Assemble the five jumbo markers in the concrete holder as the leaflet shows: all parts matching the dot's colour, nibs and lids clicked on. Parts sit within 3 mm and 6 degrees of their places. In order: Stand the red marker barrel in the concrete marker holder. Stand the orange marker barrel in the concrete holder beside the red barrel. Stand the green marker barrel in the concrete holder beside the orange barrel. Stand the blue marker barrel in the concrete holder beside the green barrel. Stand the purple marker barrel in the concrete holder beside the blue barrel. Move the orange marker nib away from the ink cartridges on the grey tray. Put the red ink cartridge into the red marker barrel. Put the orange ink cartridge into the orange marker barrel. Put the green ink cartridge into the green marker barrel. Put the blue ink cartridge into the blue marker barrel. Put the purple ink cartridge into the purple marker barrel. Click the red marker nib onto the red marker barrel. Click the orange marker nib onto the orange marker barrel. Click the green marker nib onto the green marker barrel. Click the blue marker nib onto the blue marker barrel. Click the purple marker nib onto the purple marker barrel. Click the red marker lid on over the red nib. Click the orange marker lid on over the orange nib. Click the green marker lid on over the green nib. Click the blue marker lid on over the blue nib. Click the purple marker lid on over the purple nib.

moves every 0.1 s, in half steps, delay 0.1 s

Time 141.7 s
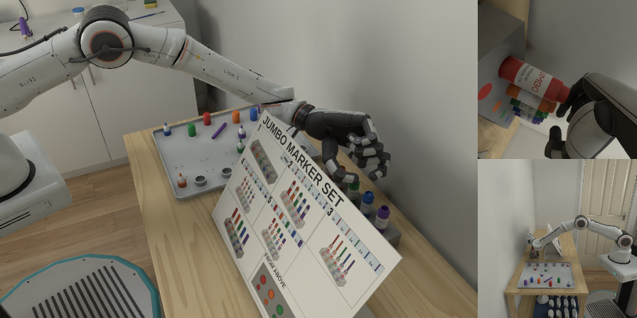C540 R557645404515523404599497515008t524545655i525588657m509562605r486557594l470556584e429572439

R424498579534500498500
R424500577536502497500
R429502571538504497500
R433504567538508497500
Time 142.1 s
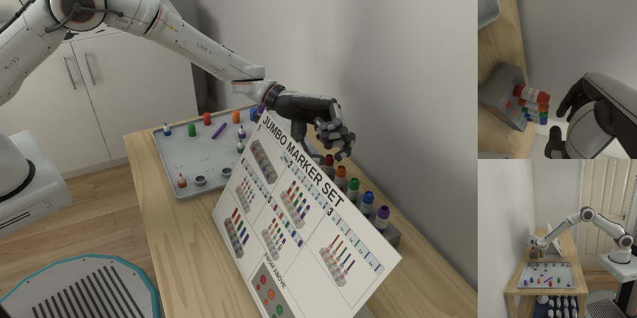C540 R542646421519543412598491517009t524545655i525588657m509562605r486557594l470556584e418555443

R435502566538510495500
R439504562538510495500
R442504558538510495500
R442506558538512495500
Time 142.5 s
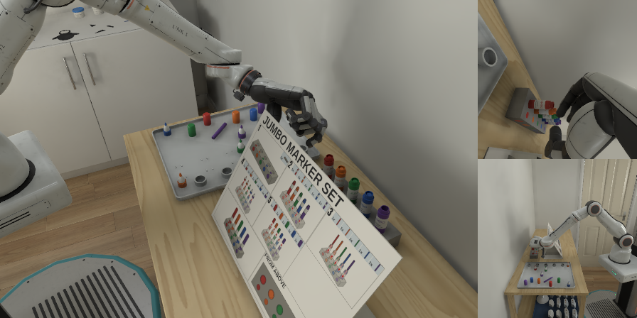C540 R528648437518565426598483509009t524545655i525588657m509562605r486557594l470556584e409544445

R442506556538512497500
R444506556538512497500
R444508554536514497500
R444510554536514499500
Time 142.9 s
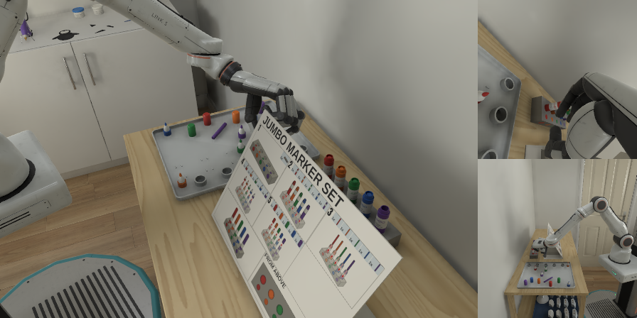C540 R516650450517583446597477496009t524545655i525588657m509562605r486557594l470556584e400537446

R444510556536516499500
R444510558536516501500
R440514558536516501500
R437516562536516501500
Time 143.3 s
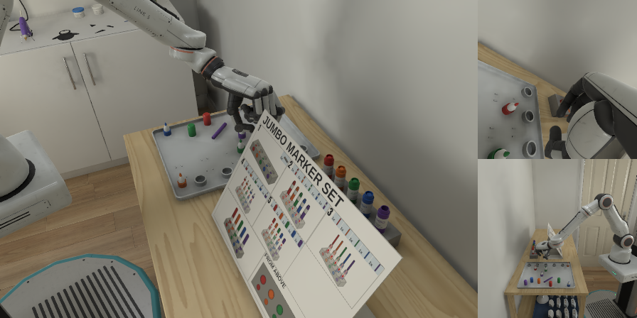C540 R504653464514594468596478480009t524545655i525588657m509562605r486557594l470556584e393532446

R435518563536516503500
R433520569536516505500
R431522571534514506500
R429528571529512508500
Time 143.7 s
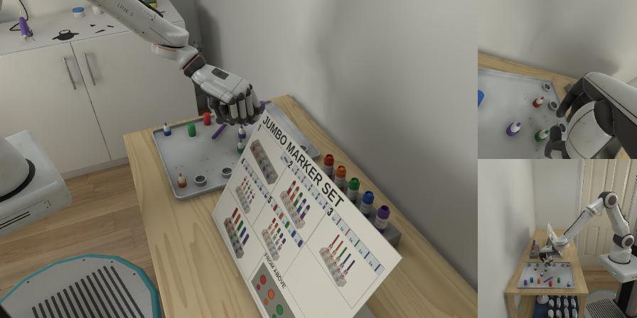C540 R490658479512599492592486464009t524545655i525588657m509562605r486557594l470556584e387529447

R435528567525510508500
R448524556520506507500
R461518541514504507500
R478510521
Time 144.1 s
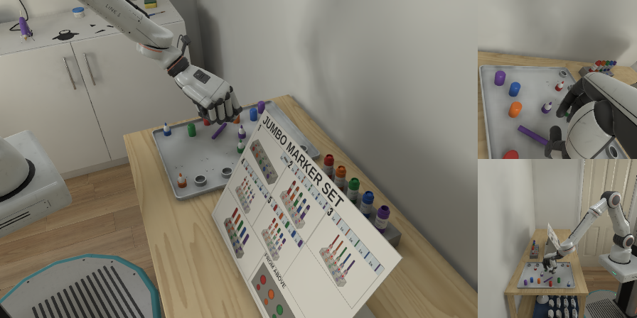C540 R476664495508599509590497456009t524545655i525588657m509562605r486557594l470556584e384529451

hold
R498500498
hold
R500502498
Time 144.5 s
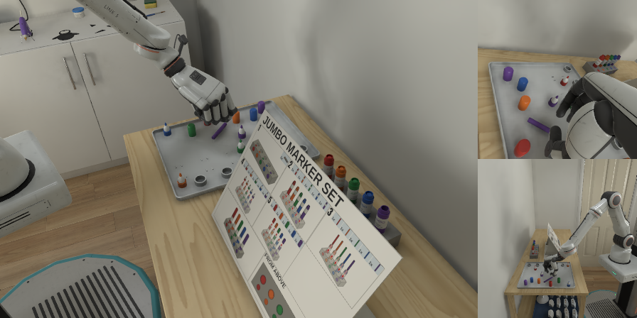C540 R473665498506599512589500455009t524545655i525588657m509562605r486557594l470556584e383529452

R500518498
R500538496502502500500
R500548496
R498546498500500498500
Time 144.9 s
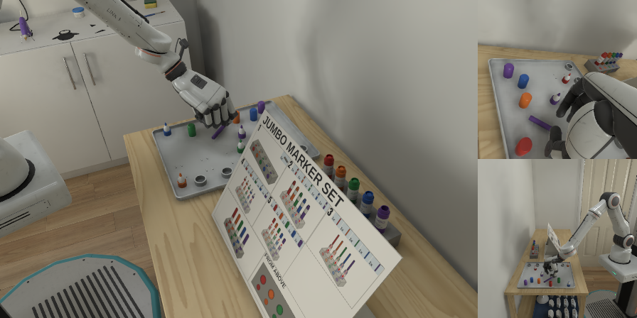C540 R473670497506599512589500454009t524545655i525588657m509562605r486557594l470556584e386531453

R498534498
R498524498
R498510498
hold
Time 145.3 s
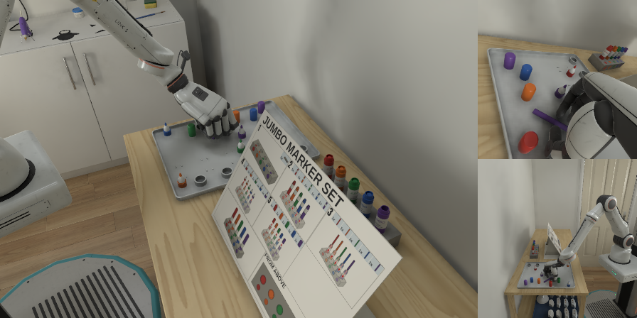C540 R473678497507599512589500454009t524545655i525588657m509562605r486557594l470556584e389535457

hold
R500498500
Rt500503500i500497500
Rt500505500i501495500
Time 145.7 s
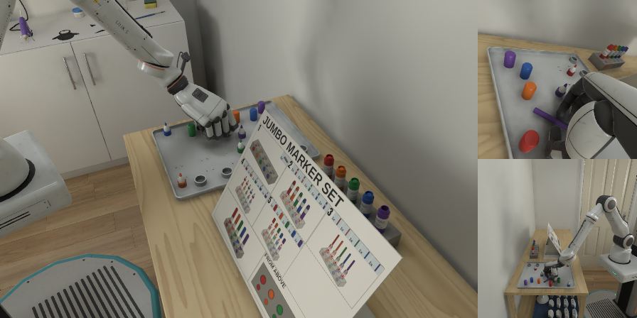C540 R473679497507599512589500454008t524545655i525588657m509562605r486557594l470556584e390535457

Ri501495500
Rt500503500i501495500
Rt500503500i500495500
Ri500495500
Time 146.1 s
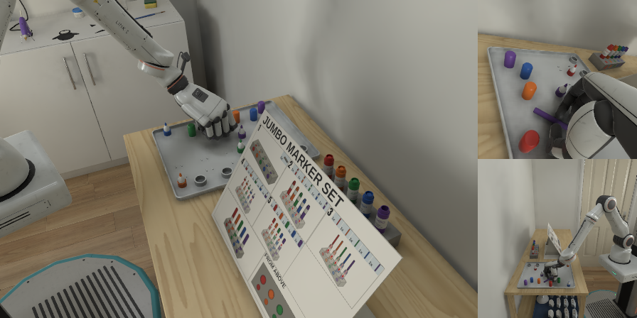C540 R473679497507599512589500454001t524550655i526583657m509562605r486557594l470556584e390535457

Rt500503500i500494500
Rt500499499i500499499
Rt500502498i500498498m500500499r500500499l500500499
Rt501503498i501497497m500500495r500500496l501500496
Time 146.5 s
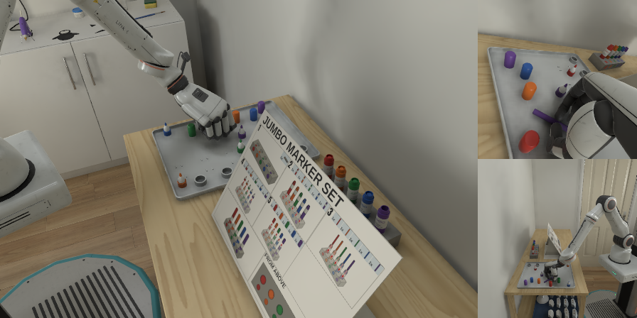C540 R473679497507599512589500454000t524551655i526580657m509562605r486557594l470556584e390535457

hold
Rm500500495r500500496l501501496
Rt500503499i500497499m500500496r500500496l501501496
Rm500500496r500500496
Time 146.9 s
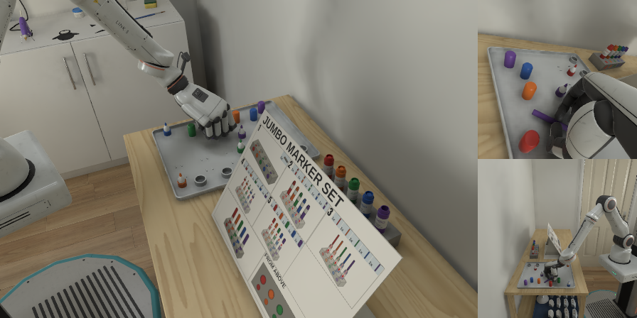C540 R473679497507599512589500454000t525552654i526579656m509562599r486557589l470556580e390535457

Rm500500496r500501496l500501497
Rt500503499m500500496r499501496l500501497
hold
R500498496m500501497r499502498l500501498
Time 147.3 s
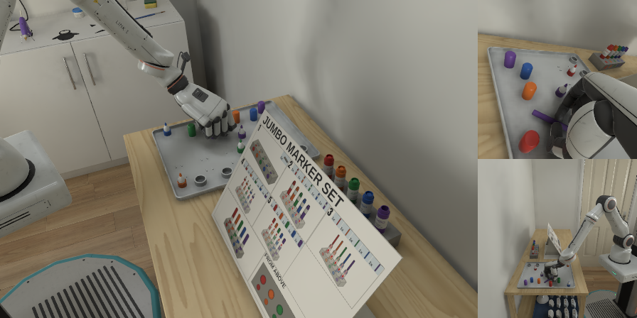C540 R473679497507599512589500454000t524552654i526578656m509562594r486557584l470558575e390535457

hold
hold
Rt501504499r500502499
hold
hold
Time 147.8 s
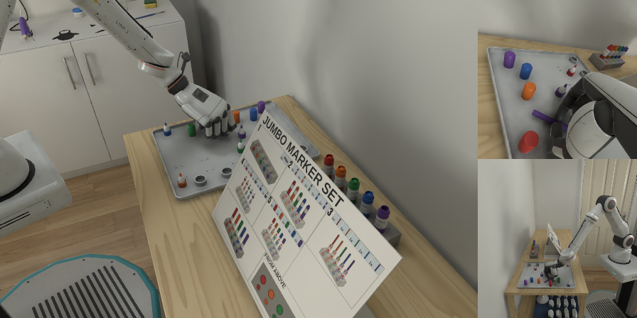C540 R474679497507599512589500454000t524552654i526578656m509563592r486559582l469558574e390535457

R498492498
R498484498
R500478498
R500480498
